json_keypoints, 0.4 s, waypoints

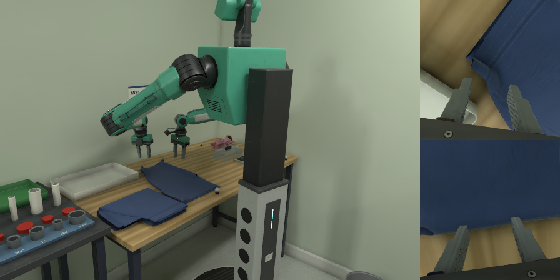R 526 19 102, -4 10 -99, 97 23 -1, 53. L 622 191 111, 3 -12 -99, -74 -67 6, 45. Base. Camera -973 930 702, 77 -58 -27, -60 -80 3
{"right": {"points": [530.6, 8.0, 221.5, 490.7, 11.2, 102.6, 561.9, 27.8, 101.6]}, "left": {"points": [618.3, 205.7, 230.0, 597.3, 169.0, 113.1, 645.7, 212.3, 108.9]}, "base": [0.0, 0.0, 0.000]}

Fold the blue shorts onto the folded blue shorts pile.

{"right": {"points": [618.4, 16.5, 190.2, 583.1, 15.5, 70.7, 648.5, 30.8, 70.2]}, "left": {"points": [622.5, 184.3, 196.5, 593.5, 164.9, 77.2, 654.1, 188.7, 76.3]}}
